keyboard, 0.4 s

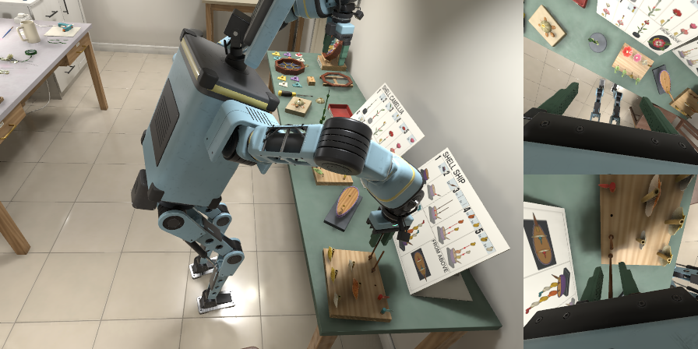R 416 772 594, 0 100 -1, -98 0 -21, 29. L 300 447 1182, 0 100 0, 33 0 -94, 110. Base. Camera 890, 5 66 75, 100 -8 0

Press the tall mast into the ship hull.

R> x29
